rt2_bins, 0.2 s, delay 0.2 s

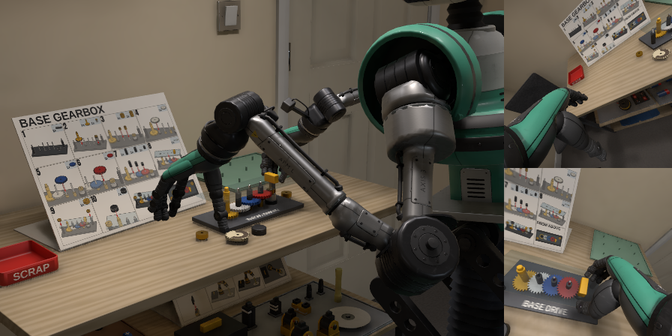R 513 -62 91, 12 30 -95, 94 -35 1, 48, tips 15 15 124, 21 79 126, 4 78 125, -12 80 121, -28 81 109. L 314 456 174, 0 0 -100, -100 0 0, 96, tips 15 12 123, 21 -106 124, 4 -106 125, -13 -107 122, -28 -104 102. Base. Camera -413 1284 580, 57 -77 -28, -80 -59 0

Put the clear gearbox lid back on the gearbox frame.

0 128 128 135 128 128 128 126 128 128 128 128 128 128 128 128 128 128 128 128 128 128 128 128 128 128 128 128 128 0 128 128 128 128 128 128 128 128 128 128 128 128 128 128 128 128 128 128
